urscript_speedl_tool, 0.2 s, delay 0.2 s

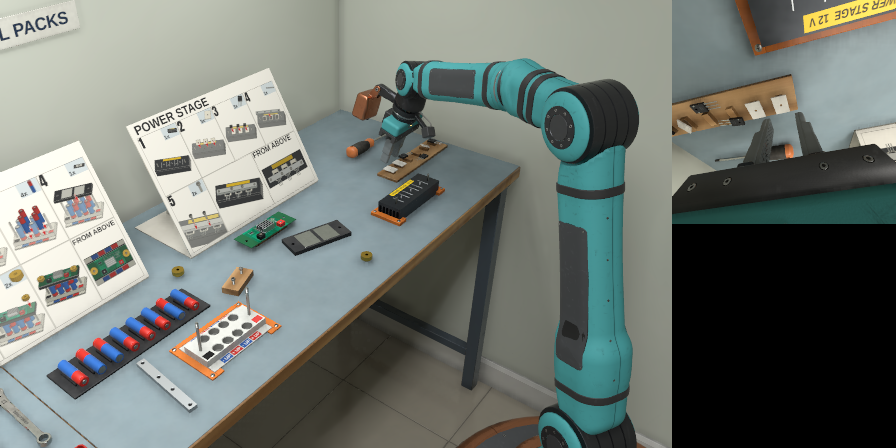R 132 791 1522, -23 96 18, -62 0 -78, 32. Camera 850, 0 55 84, 100 1 0

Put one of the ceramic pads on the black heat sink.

speedl(in_tool([0.013, -0.005, 0.056, 0.01, 0.04, -0.05]), a=5)
rq_move(181)
